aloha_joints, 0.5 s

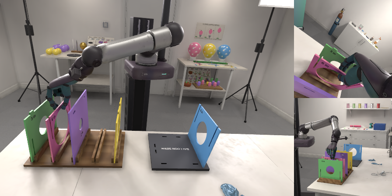R joints 2 73 -72 83 43 39 42, 435 -479 961, -3 -10 -100, -26 -96 10, 13, tips 15 32 125, 24 59 126, 6 61 125, -10 40 66, -22 39 59. Torso joints 728. Base. Camera 1116 -378 1283, -86 33 -40, 32 94 8
[0.037, 1.277, -1.263, 1.447, 0.746, 0.681, 0.726, 0.13, 0.015, 0.032, 0.125, 0.024, 0.059, 0.126, 0.006, 0.061, 0.125, -0.010, 0.040, 0.066, -0.022, 0.039, 0.059, 0.728, 0.000, 0.000, 0.000]

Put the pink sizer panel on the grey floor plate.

[0.041, 1.284, -1.257, 1.444, 0.749, 0.674, 0.729, 0.00, 0.015, 0.037, 0.125, 0.024, 0.052, 0.125, 0.006, 0.051, 0.125, -0.010, 0.040, 0.065, -0.022, 0.039, 0.059, 0.728, 0.000, 0.000, 0.000]
